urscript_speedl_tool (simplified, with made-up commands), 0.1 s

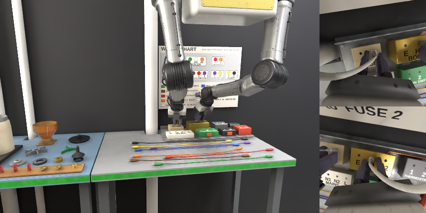R 229 283 1141, -22 88 41, 88 0 48, 21. L 103 300 1121, 9 88 47, 98 0 -19, 21. Base. Camera 368, 0 19 98, 100 0 0

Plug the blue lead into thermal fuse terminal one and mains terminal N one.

right: speedl(in_tool([-0.014, -0.004, -0.147, 0.00, 0.00, 0.00]), a=5)
right: rq_move(199)
left: speedl(in_tool([-0.003, 0.002, -0.148, 0.00, -0.10, 0.09]), a=5)
left: rq_move(199)
set_base([0.000, 0.000, 0.00])
